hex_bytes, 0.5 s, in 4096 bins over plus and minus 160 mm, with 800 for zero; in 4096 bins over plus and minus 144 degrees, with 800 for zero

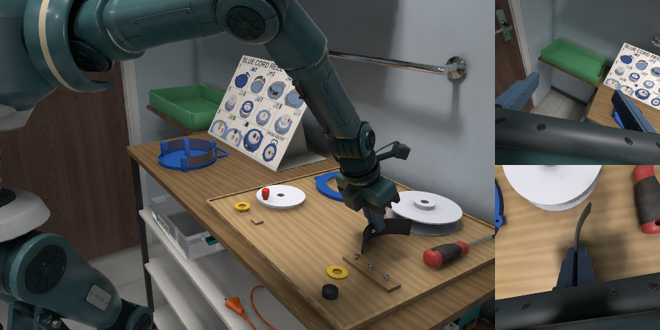R 252 415 717, 37 91 21, 51 -1 -86, 3. L -593 41 1247, 58 38 72, 78 1 -63, 110. Base. Camera 459, 0 38 93, 100 0 0

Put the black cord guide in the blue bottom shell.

8C1810674800800800FFF800800800800800800000800800800
